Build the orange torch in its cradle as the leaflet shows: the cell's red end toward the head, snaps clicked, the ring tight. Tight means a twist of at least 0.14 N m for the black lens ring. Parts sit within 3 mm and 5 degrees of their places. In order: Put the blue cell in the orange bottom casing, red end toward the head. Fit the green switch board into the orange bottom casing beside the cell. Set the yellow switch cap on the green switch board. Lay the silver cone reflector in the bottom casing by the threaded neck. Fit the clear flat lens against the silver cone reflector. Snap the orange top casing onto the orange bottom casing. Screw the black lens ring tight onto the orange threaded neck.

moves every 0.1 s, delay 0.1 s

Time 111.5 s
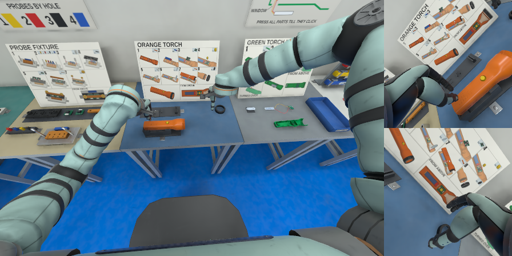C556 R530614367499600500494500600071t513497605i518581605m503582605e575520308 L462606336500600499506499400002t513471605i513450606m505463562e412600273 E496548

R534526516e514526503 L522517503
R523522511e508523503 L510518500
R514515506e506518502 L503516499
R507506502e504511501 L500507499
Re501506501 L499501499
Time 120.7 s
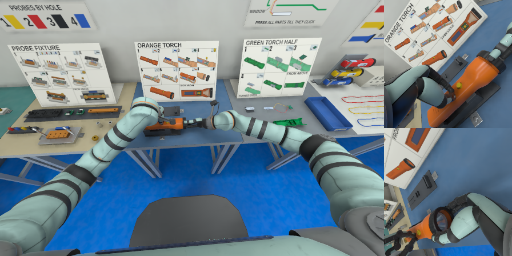C556 R496624342400501493498594535051t513506605i518570605m503569605e597587294 L470617339500600500506500400000t511467602i515458602m506462553e417604276 E496548

R497501501443499496500
R497500502443499496500
R497500502443499496500
R497501502443500496500
R497500502450500496500
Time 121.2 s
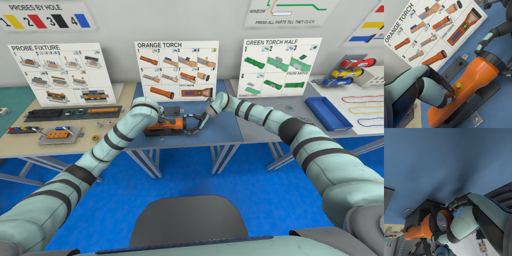C556 R496624341400500492505575434051t513505604i517570605m503569605e580582305 L470617339500600500506500400000t511467602i515458602m506462553e417604276 E496548

R497500502472500498500
hold
R498500502
hold
Rt501511500i500494500m500497500
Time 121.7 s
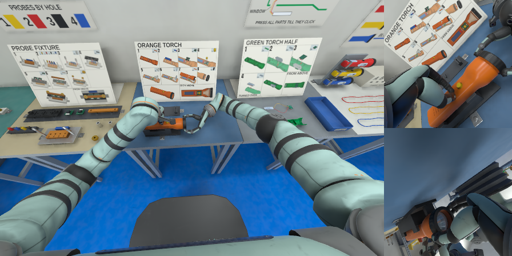C556 R496624341400499493507538408051t514506604i518571605m503570605e565582307 L470617339500600500506500400000t511468602i515458602m506462553e417604276 E496548

R498501502499500500500t500502500i500498500m500499500
Rt499499500i500501500m500501500
R498501502498500499500t500499500i500501500m500502500
R498501502505500500500t500498500i500502500m500502500
R500502502526500501500t500498500i500502500m500503500
